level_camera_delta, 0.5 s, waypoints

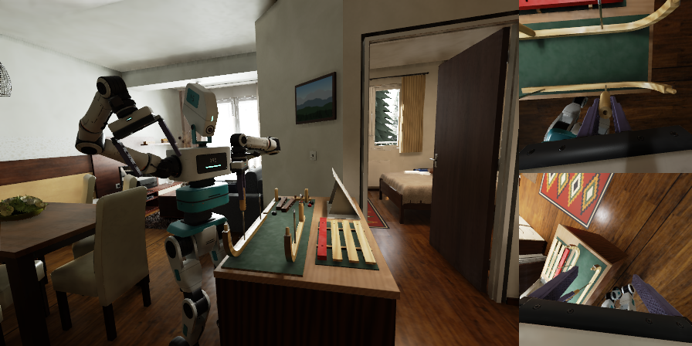R -326 58 756, 41 91 8, -90 42 -15, 128. L -93 256 1079, 0 100 1, -19 1 -98, 24. Base. Camera 504, -1 14 99, 100 5 0

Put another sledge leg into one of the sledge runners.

R501500500 L500590500500500500476
